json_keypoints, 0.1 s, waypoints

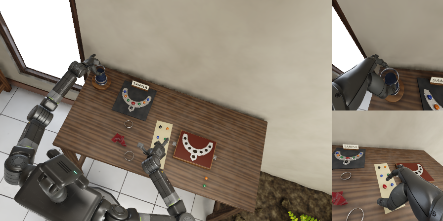R 448 -203 942, 15 38 -91, 92 -38 0, 95, tips 20 9 124, 21 84 125, 4 153 102, -10 37 59, -21 38 54. L 732 287 970, 26 -41 -87, -82 -57 2, 86, tips 20 -20 123, 22 -89 125, 4 -153 102, -10 -38 59, -21 -37 55. Base. Camera -96 -307 2462, 46 8 -88, 42 -90 14
{"right": {"points": [429.7, -248.7, 1051.5, 395.1, -180.8, 942.5, 501.4, -224.4, 942.0], "thumb": [20.4, 8.6, 124.4], "index": [20.9, 83.9, 125.4], "middle": [4.2, 153.1, 101.8], "ring": [-9.6, 37.5, 59.1], "little": [-21.1, 38.0, 54.2]}, "left": {"points": [700.6, 336.3, 1074.9, 688.0, 256.7, 971.4, 775.4, 317.1, 968.8], "thumb": [20.0, -19.7, 122.8], "index": [22.1, -88.8, 125.2], "middle": [4.5, -153.2, 102.0], "ring": [-10.1, -37.6, 58.6], "little": [-21.1, -37.5, 54.8]}, "base": [0.0, 0.0, 0.000]}

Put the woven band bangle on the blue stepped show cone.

{"right": {"points": [429.2, -248.6, 1051.7, 394.4, -181.1, 942.5, 500.9, -223.5, 942.5], "thumb": [21.0, 9.1, 124.1], "index": [20.9, 84.0, 125.4], "middle": [4.3, 152.7, 102.4], "ring": [-9.8, 37.9, 59.1], "little": [-20.7, 38.1, 54.3]}, "left": {"points": [703.9, 338.5, 1074.4, 697.4, 263.2, 970.5, 773.3, 315.1, 968.8], "thumb": [22.8, -45.2, 114.9], "index": [21.0, -63.5, 122.7], "middle": [4.5, -153.0, 102.4], "ring": [-10.0, -36.6, 59.2], "little": [-20.1, -36.1, 56.0]}, "base": [0.0, -0.1, 0.000]}
